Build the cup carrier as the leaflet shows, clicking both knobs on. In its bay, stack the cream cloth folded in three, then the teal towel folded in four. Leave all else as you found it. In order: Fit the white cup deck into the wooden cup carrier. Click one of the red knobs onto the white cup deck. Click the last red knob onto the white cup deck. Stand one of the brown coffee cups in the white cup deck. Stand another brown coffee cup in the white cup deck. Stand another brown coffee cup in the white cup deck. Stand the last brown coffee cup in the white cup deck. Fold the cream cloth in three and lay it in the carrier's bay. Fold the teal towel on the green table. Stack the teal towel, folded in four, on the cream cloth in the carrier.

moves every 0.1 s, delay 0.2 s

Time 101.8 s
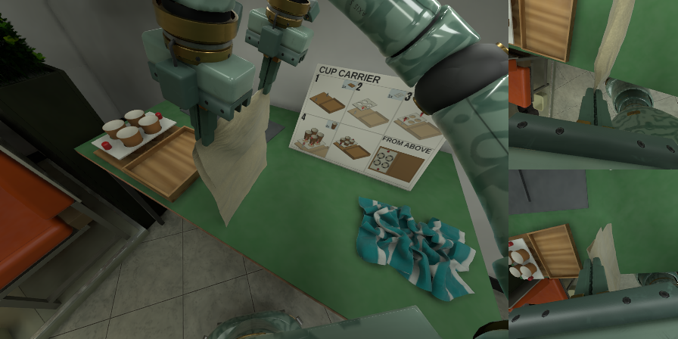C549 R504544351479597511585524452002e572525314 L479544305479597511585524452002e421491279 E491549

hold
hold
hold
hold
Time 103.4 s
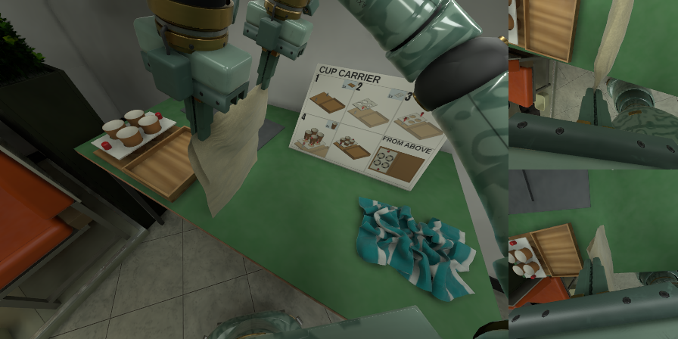C549 R504543351478597511584525452002e571524314 L478542306479597512585524452002e420490278 E491549

B508510500
B511513500
B514516500
R500499500 B516519499
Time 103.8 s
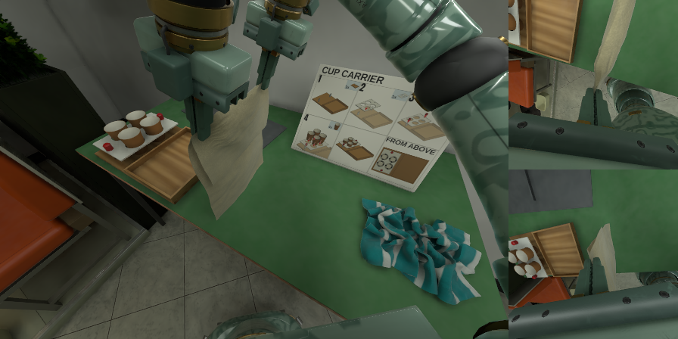C549 R504543351478597511584525452002e572524313 L478542306479597512584524452002e421490277 E491549

L500500500 B518521499
B520524500
B522526500
B523527499
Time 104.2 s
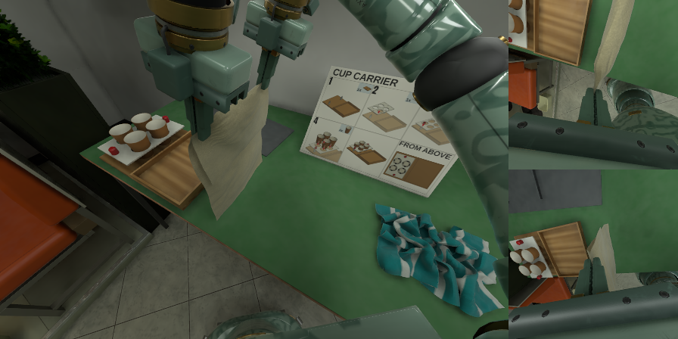C549 R504542352478597511584525452002e572523313 L478542306479597512585524452002e422490277 E491549

B523527499
B524528500
B524528500
B523527499
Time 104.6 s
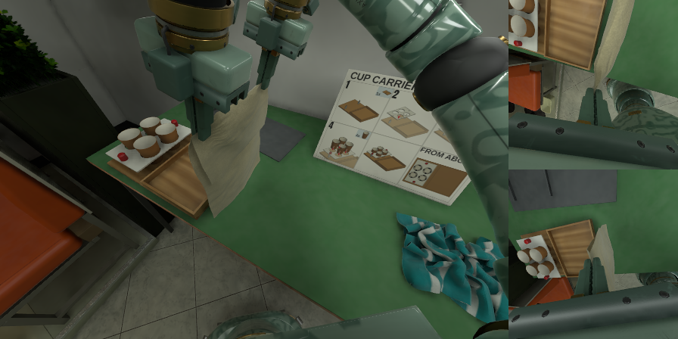C549 R504542352478597511584524452002e572523313 L478542306479597512585524452002e422490277 E491549

B522526499
B520524500
B518522500
B516519500
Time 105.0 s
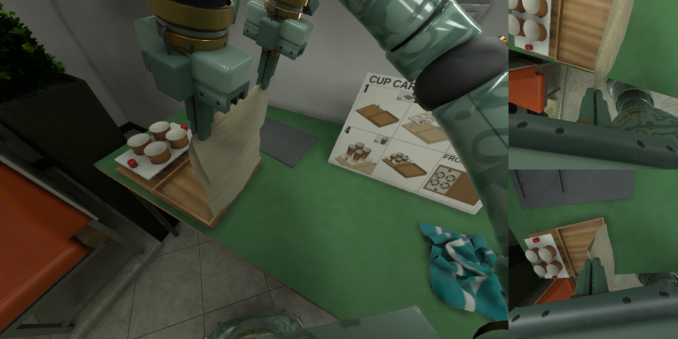C549 R504542352478597511584524452002e572523313 L478542306479597512585524452002e422490277 E491549

B515517499
B512514500
B509510500
B505506500
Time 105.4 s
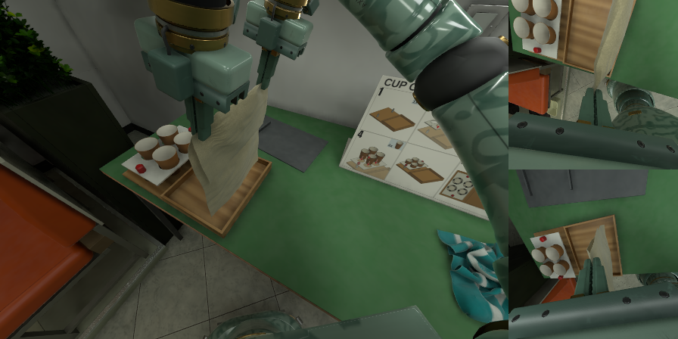C549 R504542352478597511584524452002e572523313 L478542306479597512585524452002e421490277 E491549

hold
hold
hold
hold
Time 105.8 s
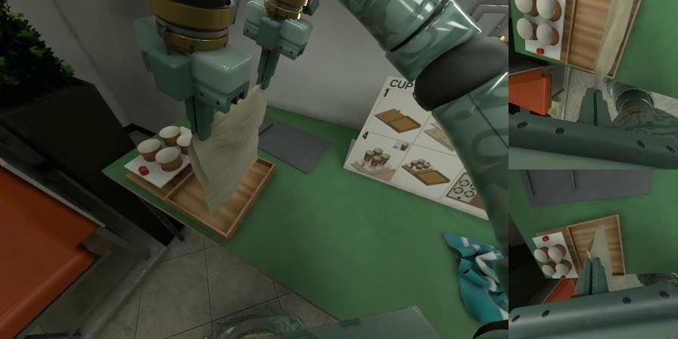C549 R504542352478597511584524452002e571523314 L478542306479597512585524452002e420490278 E491549

hold
hold
hold
hold
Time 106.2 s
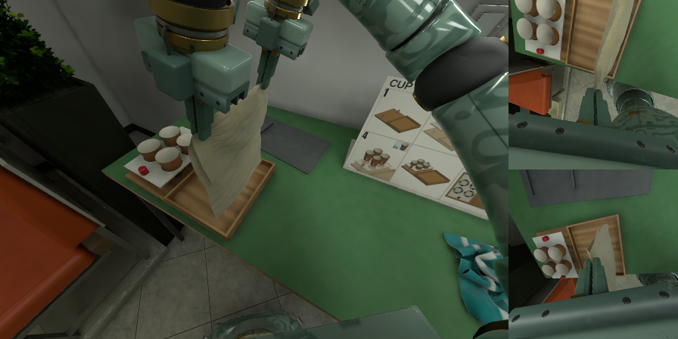C549 R504542352478597511584524452002e571523314 L478542306479597512585524452002e420490278 E491549

hold
hold
R500504499 L500504500
R500509500 L500509500
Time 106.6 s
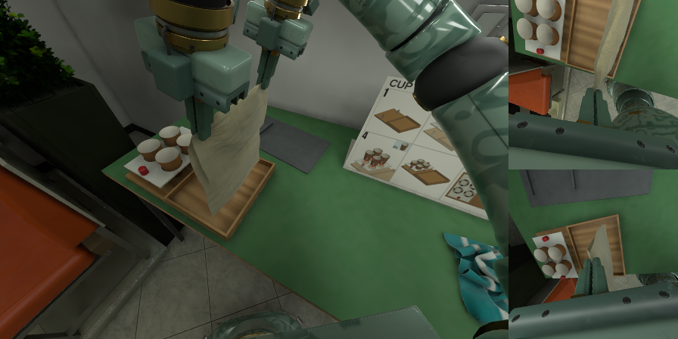C549 R504542352478597511584525452002e571523314 L478542306479597512585524452002e420490278 E491549

R499517501 L499517501
R498523502 L497522502
R494526504501500500500 L493526504
R489527506 L488527506
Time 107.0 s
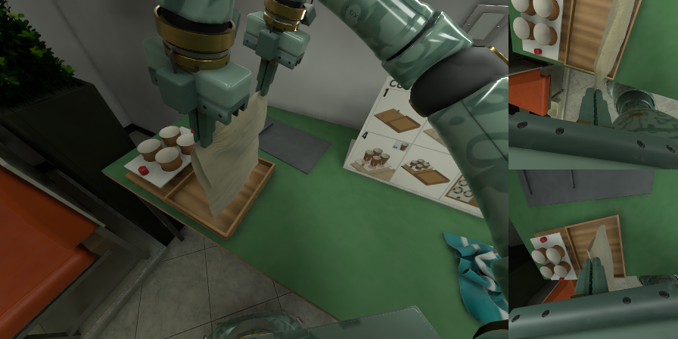C549 R503548352478597512584525452002e571526314 L478548306479597512584524452002e420492279 E491549

R483528509 L483528509
R478528511e478522503 L478528512501500501500
R475529514501500501500 L475529514e479527506
R472529515 L472530515501500501500e479529505
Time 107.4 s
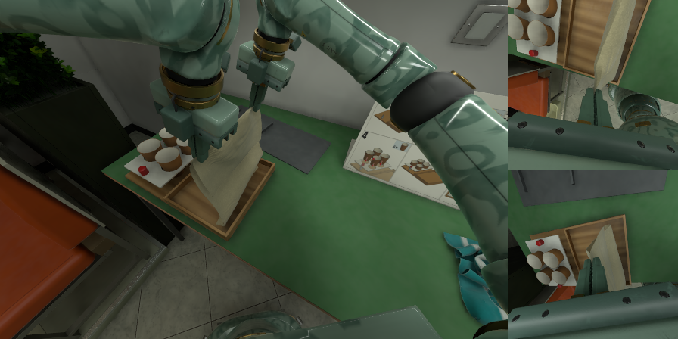C549 R498559355479597512584525452002e568534315 L472559309479597512584524452002e415500283 E491549

R470530516501500502500 L471530516501500502500e477529503
R469529516502500502500 L470530516
R470530516502500502500 L470530516502500502500
R471530516502500502500 L470530516502500502500
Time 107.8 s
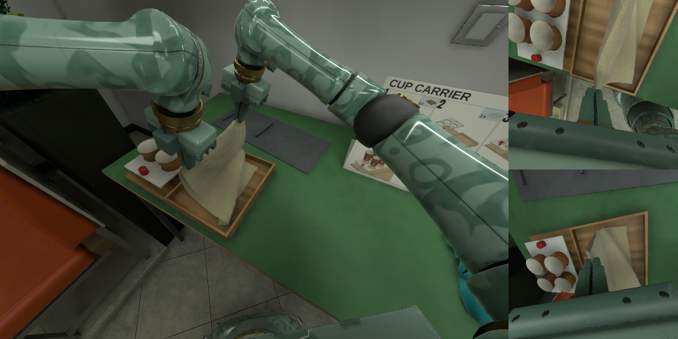C549 R486572362477597512584526452002e556543316 L461572316477596513584526452002e406511284 E491549

R476529514502500503500 L475529513502500503500
R484528510503500503500 L484529508502500503500
R498526501504501505500 L500526500503500504500
R512523493504501506500 L513524493503500506500
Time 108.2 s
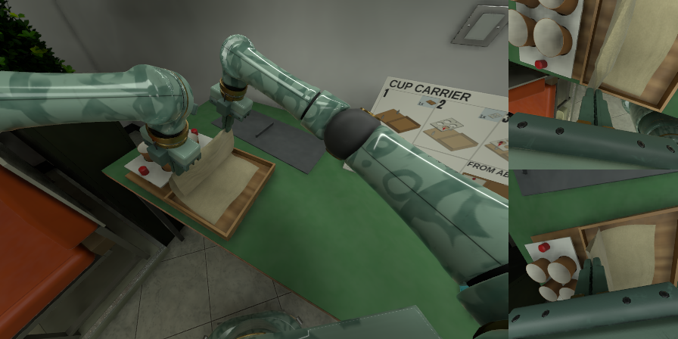C549 R476585368474596514583529453002e544548314 L450585322474596514583530453002e399522284 E491549

R521522489503500507500 L521522489504500507500
R523522487503499507500 L523522487504500507500
R523523486503500507500 L523522486504500506500
R523522486504500506500 L523522486503500506500
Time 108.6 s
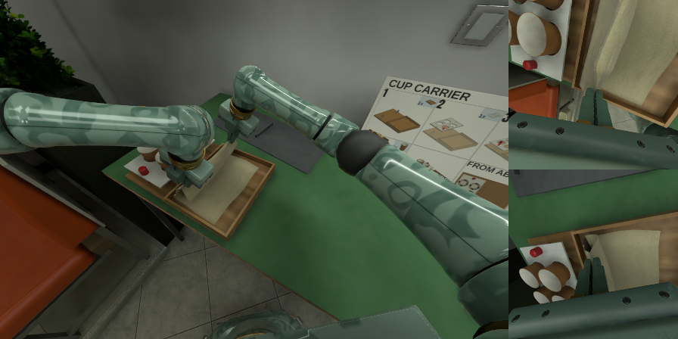C549 R480595365467592519580538454002e553558313 L454595320466592519580539455002e404527288 E491549

R524522487503500506500 L524522486503500506500e537511514
R523522487503500507500 L524522486504500506500
R523523487503500507500 L523522486504500506500
R521520487504500506500 L522520487503500506500
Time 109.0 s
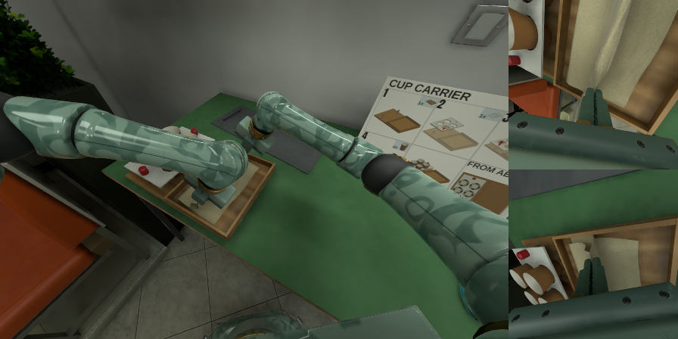C549 R490605360458588524576548457002e570570308 L464605314458588524576548457002e418529294 E491549

R517516489503500504500 L517516490502500505500
R511511493502500503500 L511511493502500503500
R505505497 L505505496
hold
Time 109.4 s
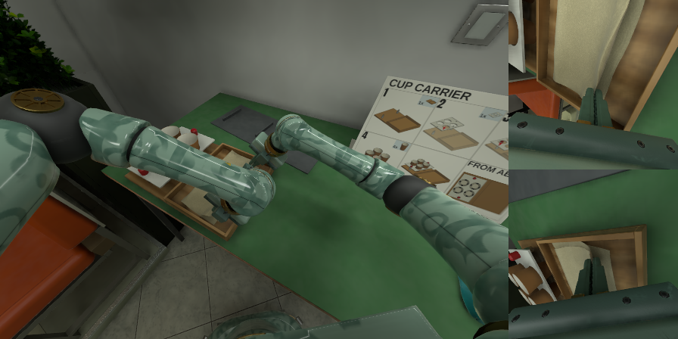C549 R498612355452583528572556459002e583579301 L472612309451583527572556459002e433533297 E491549

hold
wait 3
R500499499500500500510 L500499500500500500510
R500499499500500500507 L500499500500500500507
hold
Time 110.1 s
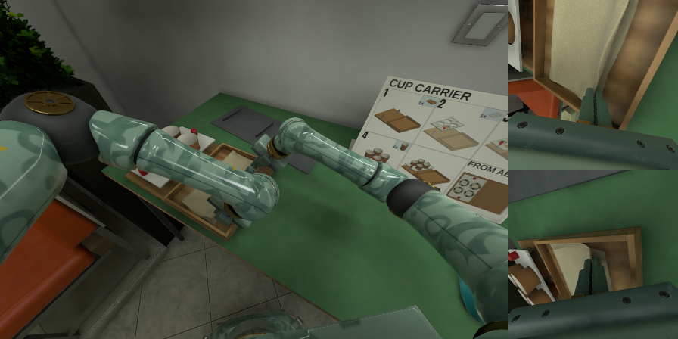C549 R499613354451583528572556459002e585580299 L473613309451583528572556460002e436533297 E491549

hold
R501499500500500500512 L501499499500500500512
R501498499 L502498499
R504495498500500500518 L504495497500500500508
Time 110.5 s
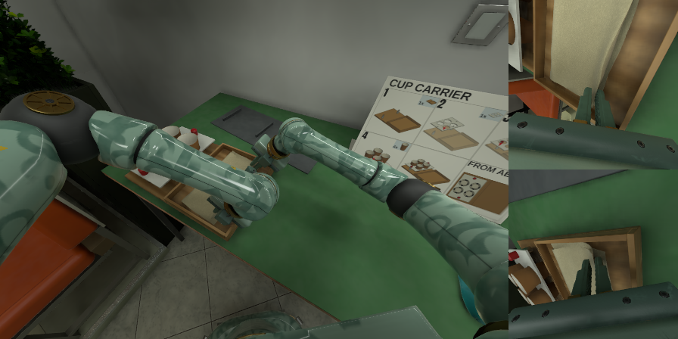C549 R499613354451583528572556459008e585580299 L473613309451583528572556459008e436533297 E491549

R507491495 L507491495
R512485492 L512485493
R517479490 L517479490
R523473487 L522473489e522478496
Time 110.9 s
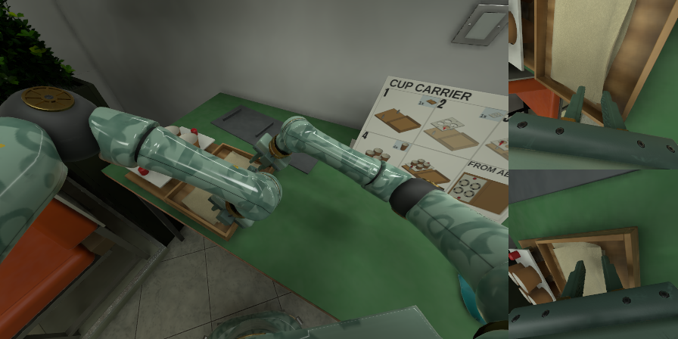C549 R501611354451583528572556459028e587579299 L475611308451583528572556459028e438531297 E491549

R526468484 L526468488e525475494
R525468485500496500500 L527468489500499500500e523476493
R521473488500490498500 L523472490499497499500e519480493
R512481493499481496500 L516481495498494497500e508488496
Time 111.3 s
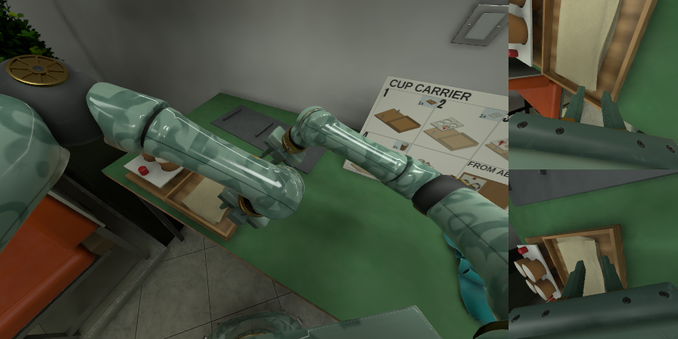C549 R509601349451582528572557459028e596573297 L483601304451583528572556459028e446523296 E491549

R503491498499472495500 L508491499498490495500
R497498502500465494500 L503498502498488494500
R494500503500463493500 L502501503498487494500
R495501502500462493500 L502502502498487494500
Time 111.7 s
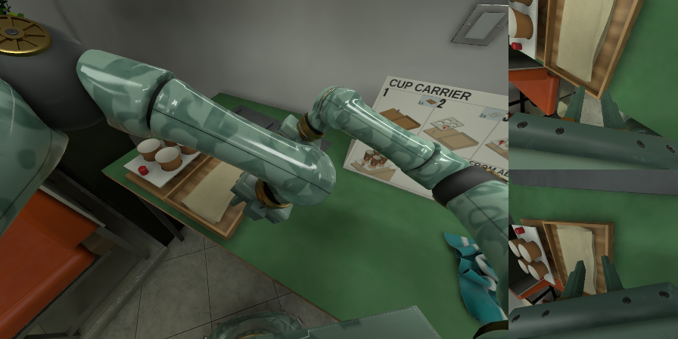C549 R515593345449585515582553479028e600567298 L490592301452585522577553465028e450517294 E491549

R495501503500462493500 L501501503498487494500
R496501504501462493500 L501501503498487493500
R496501505502462493500 L502502502498488493500
R497501505503462493500e462489513 L502502502499488494500
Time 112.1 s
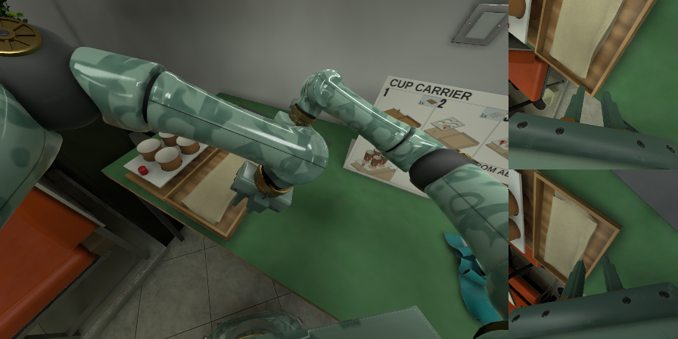C549 R513593347456589489585545526028e589563306 L491593303456589511587545479028e447517294 E491549

R498501506505463494500 L502501503500487494500
R498502507506463495500 L502501503500487493500e489506502
R497502507506462496500 L502501503500487493500
R496501508506462497500 L502501504500487493500
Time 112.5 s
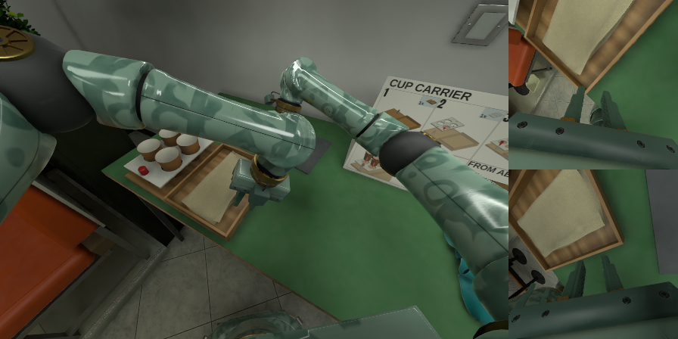C549 R512594349475593473562536569028e573558312 L492594304464593502593536495028e444519295 E491549

R497501508507462498500 L502501504501487493500
R497501509508463498506e480491502 L503501503501487494506
R496501510508463499500e484491502 L503501503501488494500
R496500510507462501506e486494501 L503501504502488494505
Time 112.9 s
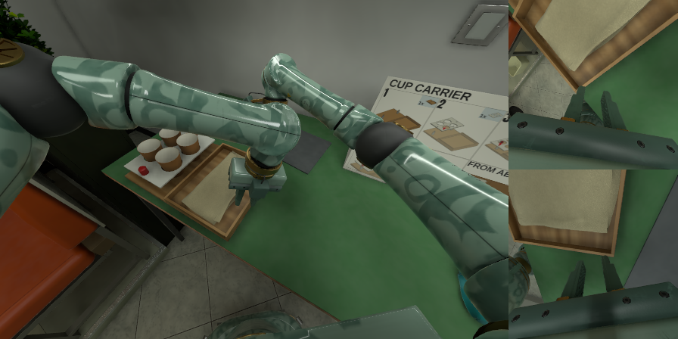C549 R511595353494596473517528595028e561555314 L493595306474596496595527513028e439521296 E491549

R495501510506462502500e489500500 L502501504502487494500
R494500510506462504500e491505499 L502500505503487494500
R494501509505462505500e492510498 L502501505503487494500
R494500509505462505500 L503500505503487494500
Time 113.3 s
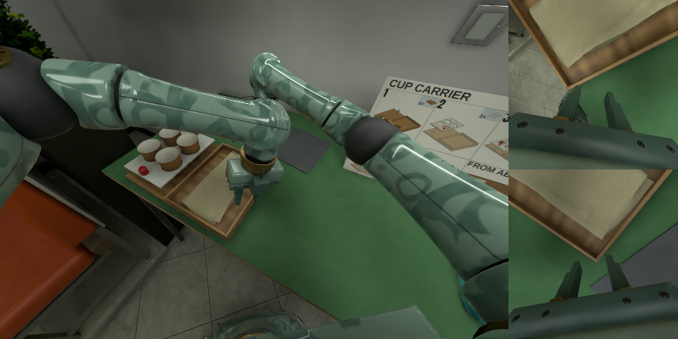C549 R509595357506598483465518592040e555552315 L494595308483598495593518531039e435521296 E491549

R493501509505462505500 L503501504503488494500
R493501510505463505500 L502501504503488494500
R493501509505464505500 L502500505503488494500
R494500507504470504500 L502500504503490495500
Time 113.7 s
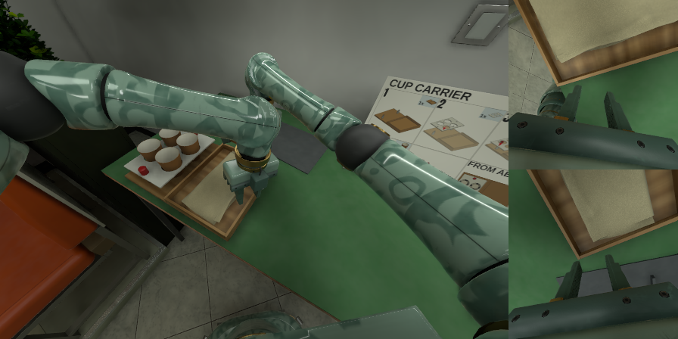C549 R506596361505600492421509560040e551556313 L495596310492600497587509549039e431522295 E491549

R496499505503478503500 L502500503502493497500
R498500503502487502500 L500500501501496498500
R499500501
hold
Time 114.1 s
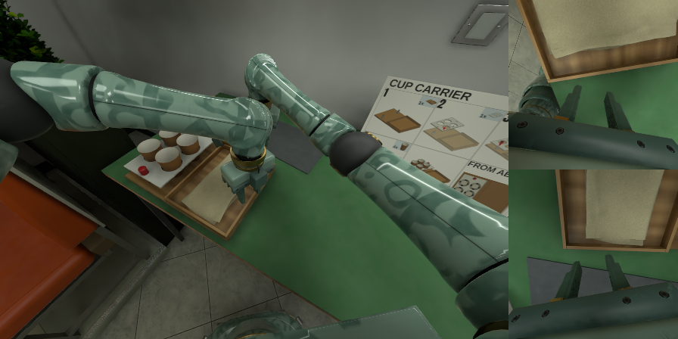C549 R504596365501600499402501522040e549559312 L496596311499600500579501561039e428522295 E491549

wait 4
R500499499
hold
hold
R501499499
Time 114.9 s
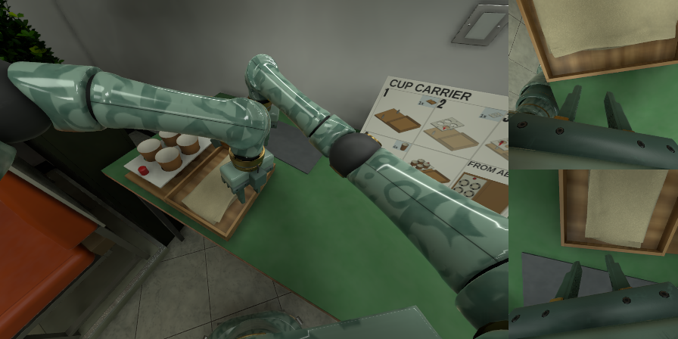C549 R503596365500600500402500517040e549560312 L496596312500600500579500562039e428522295 E491549

B499498499
B497494497
B494489494
R501499499 L502499499 B491484492
B488480490
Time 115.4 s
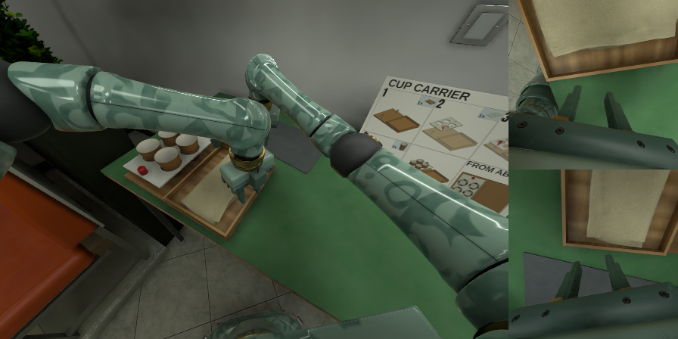C549 R504596365500600500402500518040e550560312 L496596312500600500579500562039e428522295 E491549

B486476488
B484472485
B482469484
B480465482
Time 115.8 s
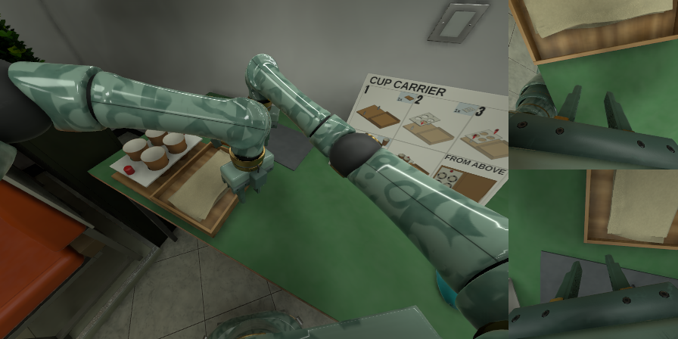C549 R504596365500600500402500518040e550560312 L496596312500600500579500562039e428522295 E491549

B478461480
B476458478
B474456477
B472454476
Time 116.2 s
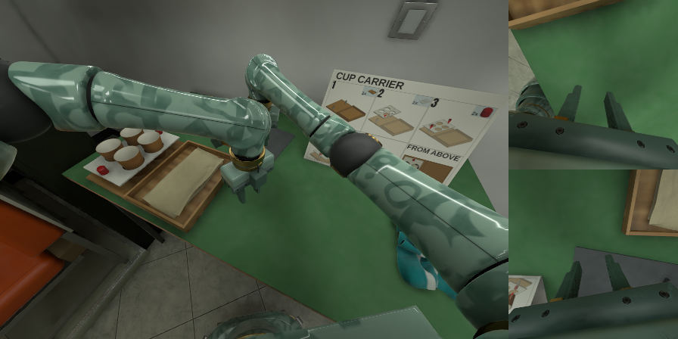C549 R504596365500600500402500518040e550560312 L496596312500600500579500562039e428522295 E491549

B471452475
B471450474
B470449474
B469448473
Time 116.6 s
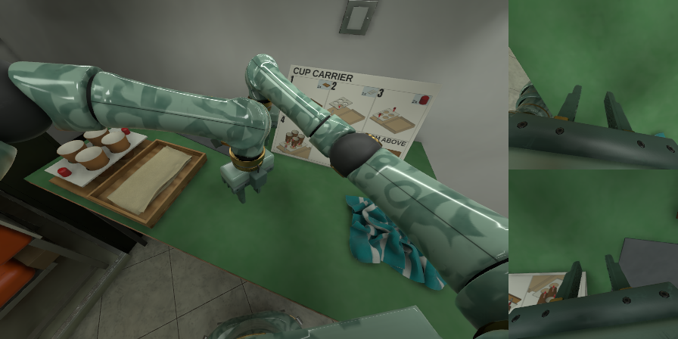C549 R504596365500600500402500518040e550560312 L496596312500600500579500562039e428522295 E491549

B469448473
B469448473
B469448473
B470449473
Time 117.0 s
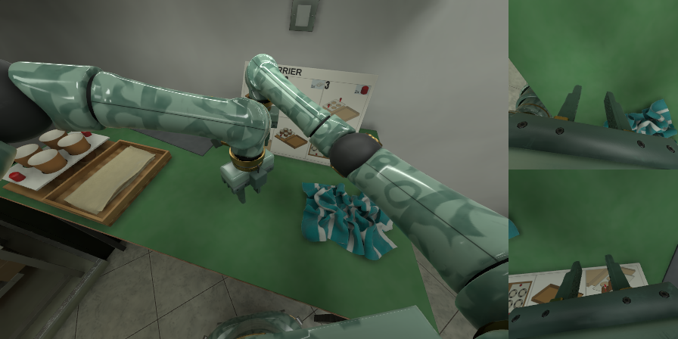C549 R503596365500600500402500518040e550560312 L496596312500600500579500562039e428522295 E491549

B471450474
B472452475
B473454476
B474456477
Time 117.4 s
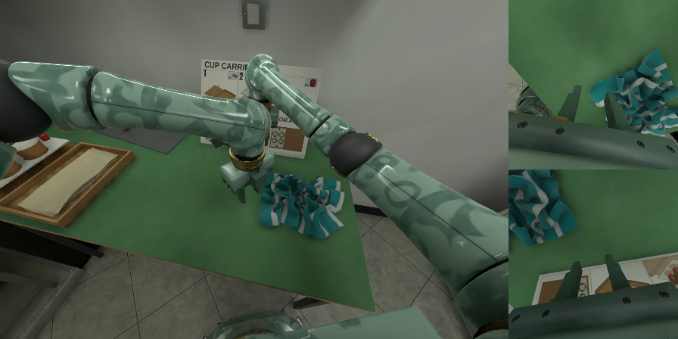C549 R503596365500600500402500518040e549560312 L496596312500600500579500562039e428522295 E491549

B475458478
B477461480
B480465482
B482468484
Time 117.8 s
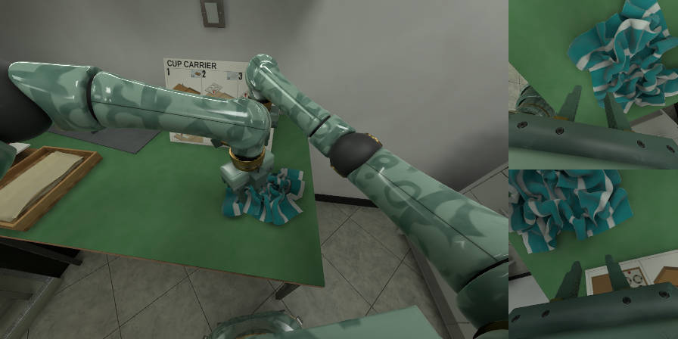C549 R503596365500600500402500518040e550560312 L496596312500600500579500562039e428522295 E491549

B484472485
B486476487
B489481490
B491485493
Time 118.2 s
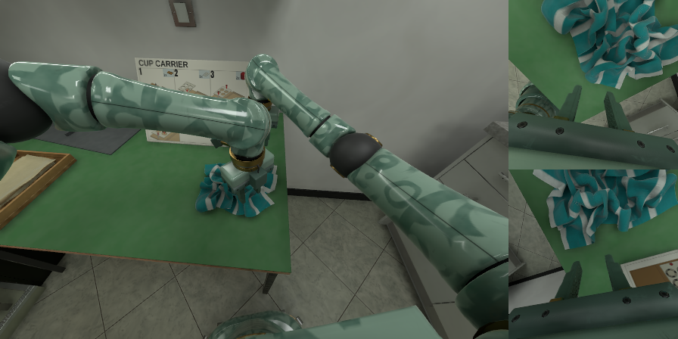C549 R503596365500600500402500518040e550560312 L496596312500600500579500562039e428522295 E491549

B494489495
B497493496
hold
hold
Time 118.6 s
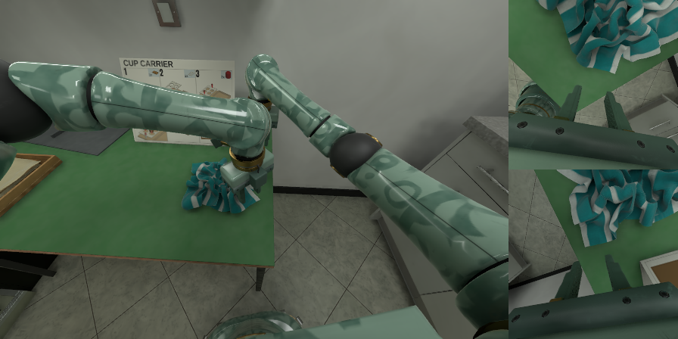C549 R503596365500600500402500518040e550560312 L496596312500600500579500562039e428522295 E491549

hold
hold
hold
hold
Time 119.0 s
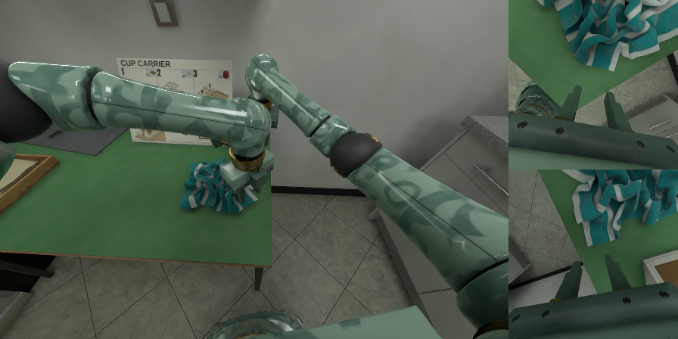C549 R504596365500600500402500517040e550560312 L496596312500600500579500562039e428522295 E491549

hold
R499505498 L499505503
R497511496 L499511508500501500500
R495521494 L497521515
R493529493 L496529521500502500500
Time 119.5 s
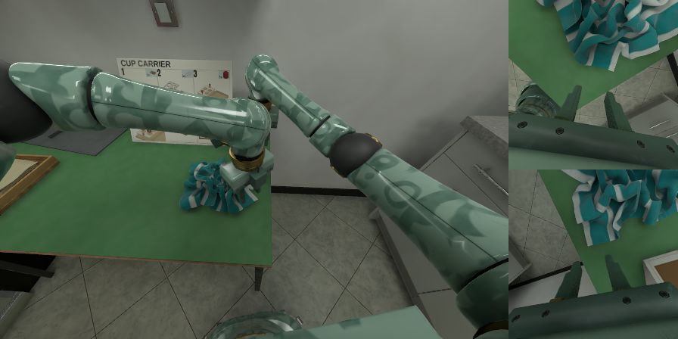C549 R503597365500600500402500518040e550560312 L496597312500600500579500562039e428523295 E491549

R493534493 L496533522
R494533493500499500500 L497533519
R496530495 L498530512501501500500
R498526497 L499526505
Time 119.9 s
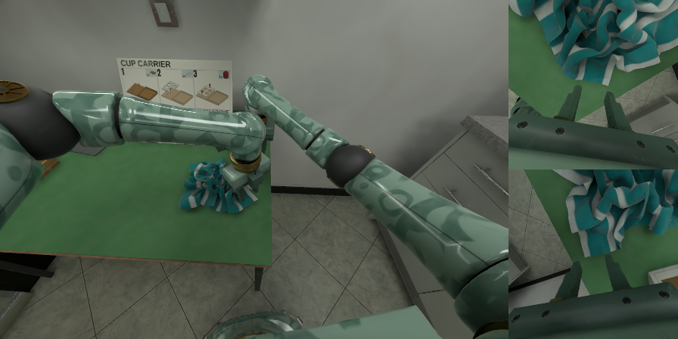C549 R501608362500600500402500517040e549567310 L495608320500600499580500560039e429532297 E491549

R499518499 L500518501
R500511499 L500511500
R500504499 L500505500
R500502499
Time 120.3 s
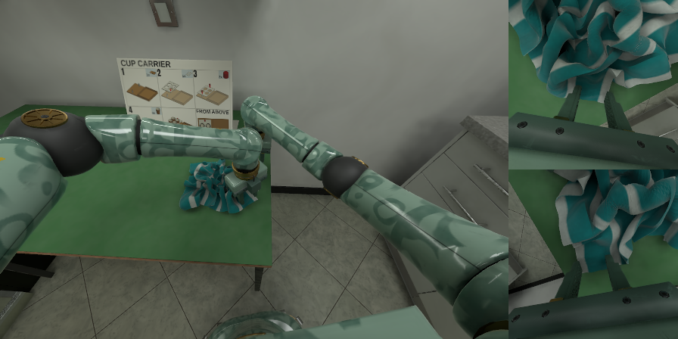C549 R500619361500600500401500517040e548572308 L494619323500600500581500559039e431540297 E491549

hold
hold
hold
hold
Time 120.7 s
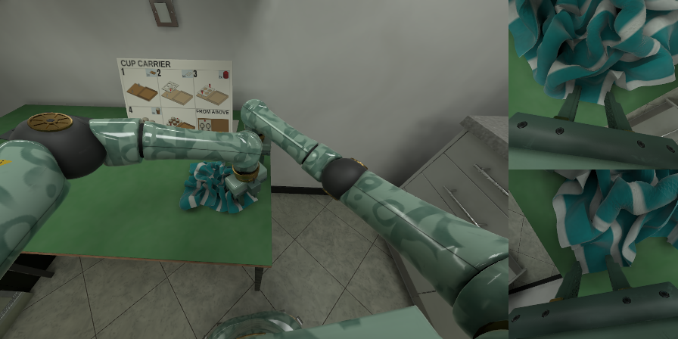C549 R500621361500600500401500517040e548572307 L494620323500600500581500559039e431541297 E491549

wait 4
R500501500 L500501500
R500503500 L500502500
R500504499 L500503499
R500504499 L500503499
L500504499
hold
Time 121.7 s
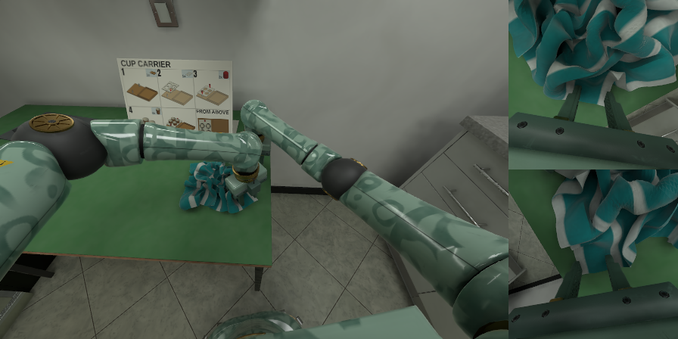C549 R500621361500600500401500517040e548572307 L494621324500600500581500559039e431541297 E491549

hold
R500504499500500500492 L500504499500500500492
hold
R500504499499500500492 L500504499500500500492
hold
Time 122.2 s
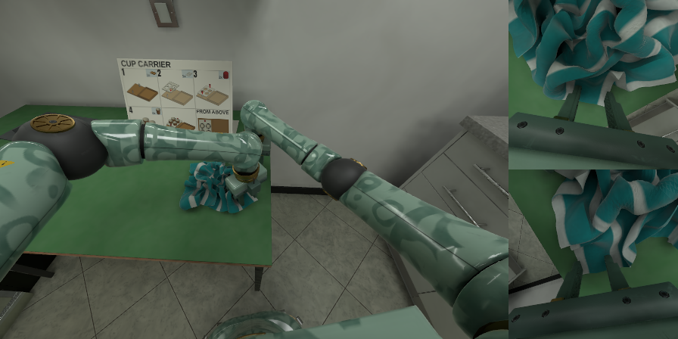C549 R500621361500600500401500517033e547572308 L494621324500600500581500559035e431541297 E491549

R500504499500500500492 L500504500500500499492
hold
R501504500499501500492 L500504500500500500492
hold
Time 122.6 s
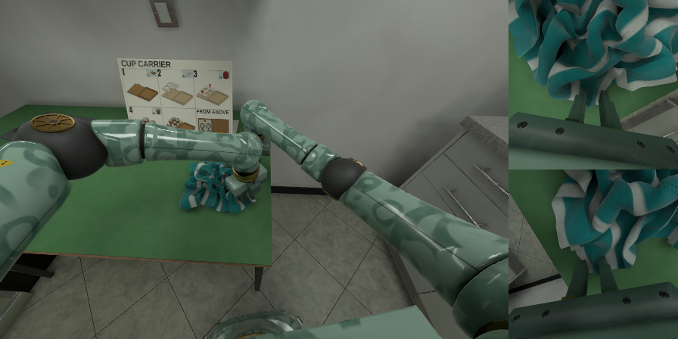C549 R500621361500600500401500516019e547572308 L494621324500600500581500559021e431541297 E491549

R500504500500500500496 L501504500500500500495
R500504500500500500500
R501504499500500500497 L500504500500500500497
hold
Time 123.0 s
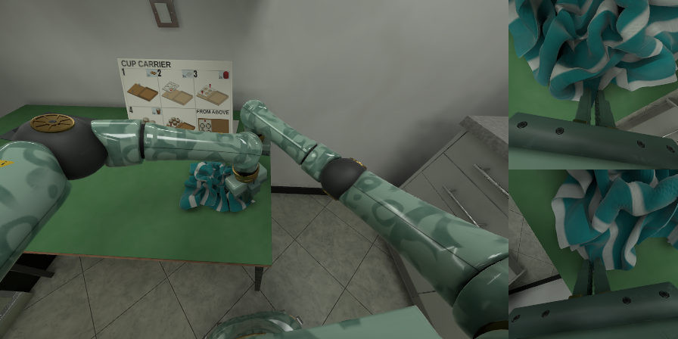C549 R500621361500600500401500517005e547572308 L494621324500600500581500559008e431541298 E491549

L500504500500500500497
hold
hold
hold
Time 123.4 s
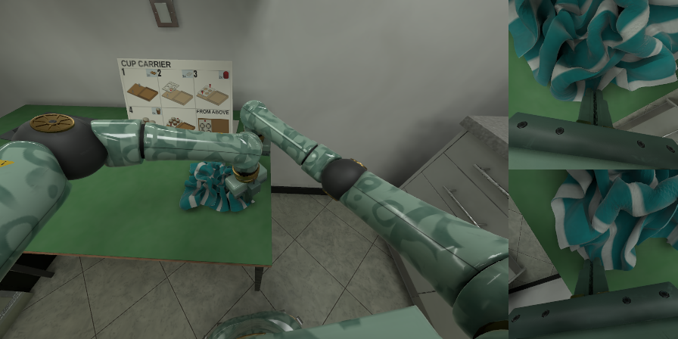C549 R500621361500600501401500517003e548573308 L494621323500600500581500559003e431541297 E491549

R501500501 L500499499
R502494502499501500500 L500494497
R505482503500502501500 L498482493499503501500
R508470503501505503500 L496470488499507502500
R515460500502510505500 L492460480498516505500
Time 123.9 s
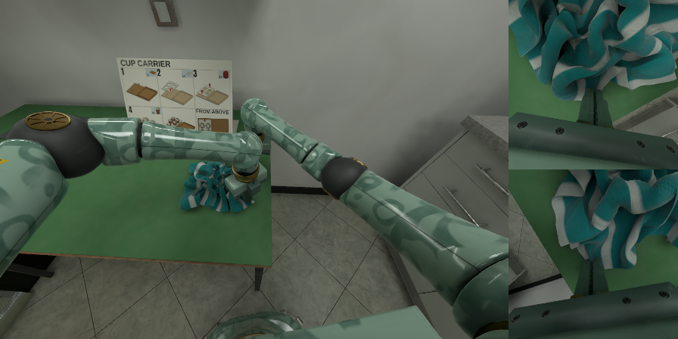C549 R500619361500600500402500517003e548572307 L494619322500600500581500559003e431540297 E491549

R522454497502515508500 L488455475496524508500
R526451494503518510500 L484451473496529510500
R528450491504519510500 L483449474497532511500
R529450486504520510500 L482450478498532512500
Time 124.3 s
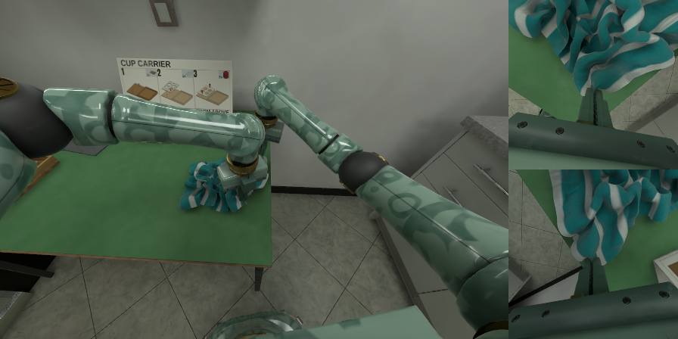C549 R507602361491600504406490533003e557570309 L490603314492600498593508536003e428529296 E491549

R529450481505520510500 L482451482499532513500
R529451478505520509500 L482451485500532512500
R528452477505519509500 L482451487501532512500e496468486
R527452475506519508500 L483452490503531512500e494471485
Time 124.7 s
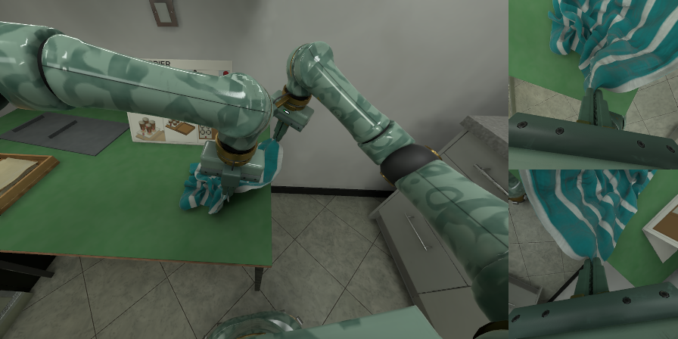C549 R519582356480597517421474556003e578564309 L482582306476597504597524492003e426513292 E491549

R526452473507519508500 L484452493504531511500
R524453470507519507500 L486453497505530510500
R522453468508519506500 L487453500506530509500
R521454466508518505500 L488453501507530509500e482485484
